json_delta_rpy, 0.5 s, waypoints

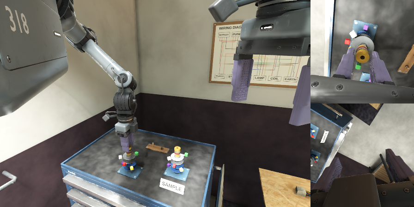R 386 -64 455, 0 0 -100, 0 -100 0, 94. L 216 381 135, 0 0 -100, 64 77 0, 34. Base. Camera 149 -244 542, 28 90 -33, 95 -31 -3

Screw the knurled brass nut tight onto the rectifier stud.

{"right": {"position": {"x": 0.1, "y": 0.0, "z": 0.1}}, "left": {"position": {"x": -0.5, "y": 0.1, "z": 0.0}, "rotation": {"roll": 0.0, "pitch": -0.1, "yaw": 66.9}}, "base": {"forward": 0.1, "left": 0.1, "turn_left": 0.0}}
